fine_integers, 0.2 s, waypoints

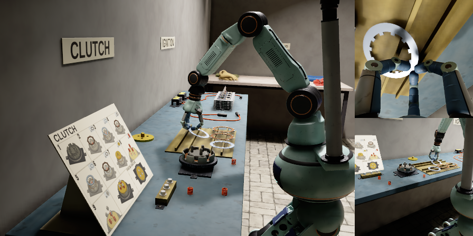R 445 -182 29, 14 -1 -99, 98 -13 13, 7, tips 0 -15 133, 6 6 132, -9 5 130. Base. Camera 290 1419 476, 13 -96 -24, -99 -14 3
44468,-18210,2886,22878,20075,1485,709,0,-1541,13268,648,607,13208,-898,513,12956,0,0,0

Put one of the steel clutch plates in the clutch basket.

44453,-17923,2864,22940,21378,17,0,0,-1229,13056,317,152,12895,-883,508,12954,-67,-28,-1
